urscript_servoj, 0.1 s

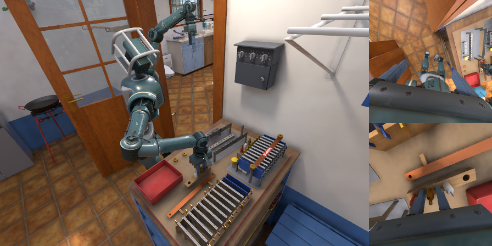R joints 90 100 -102 114 -95 79 -102, 302 -484 951, -1 -1 -100, -90 -44 1, 28. L joints 160 9 -135 54 -22 116 -148, 396 131 1448, 0 0 -100, 0 -100 0, 110. Torso joints 449. Base. Camera 193 -1086 1683, 7 82 -57, 99 -14 -9
servoj([1.5685, 1.7488, -1.7869, 1.9930, -1.6639, 1.3826, -1.7715]) # right
rq_move(190) # right
servoj([2.7934, 0.1571, -2.3537, 0.9459, -0.3925, 2.0165, -2.5835]) # left
rq_move(0) # left
set_torso([0.449])
set_base([0.000, 0.000, 0.0000])

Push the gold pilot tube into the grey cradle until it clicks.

servoj([1.5658, 1.7489, -1.7888, 1.9929, -1.6652, 1.3768, -1.7715]) # right
set_base([0.000, 0.000, -0.0001])
